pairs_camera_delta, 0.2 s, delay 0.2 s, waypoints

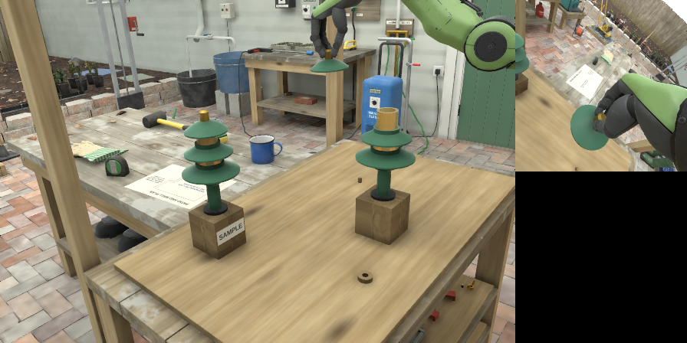R 161 -271 985, 7 91 40, -83 -17 53, 9, tips 15 36 124, 21 60 125, 3 60 125, -12 54 122. Base. Camera 546, -7 -91 -40

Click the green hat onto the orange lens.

position x=+0 y=+0 z=-2 rotation rx=+0.0 ry=-0.5 rz=-0.3 grip=-9 thumb thumb_x=+1 thumb_y=+22 thumb_z=-9 index index_x=-1 index_y=-16 index_z=-6 middle middle_x=+1 middle_y=-7 middle_z=-3 ring ring_x=+0 ring_y=+0 ring_z=+0 | base forward=-66 left=-2 turn_left=+2.0
